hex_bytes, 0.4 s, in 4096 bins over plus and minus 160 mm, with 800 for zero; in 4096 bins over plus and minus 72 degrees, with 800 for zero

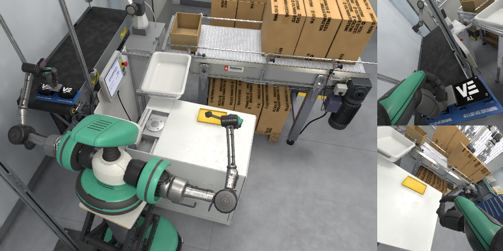R 210 1156 916, 0 100 1, 40 0 92, 0, tips 32 78 95, 29 110 121, 5 40 64, -10 37 58, -22 37 54. L -746 1161 1245, 1 100 -1, -2 -1 -100, 25, tips 15 -27 124, 24 -66 125, 6 -68 125, -10 -43 56, -22 -42 51. Base. Camera 1433, 1 77 63, 100 -1 0

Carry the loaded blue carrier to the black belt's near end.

800800800800800800FFF8008008008008008008008008008008008008008008004FC632850800800800E65800800800800800800800800800800800800800800800800800800
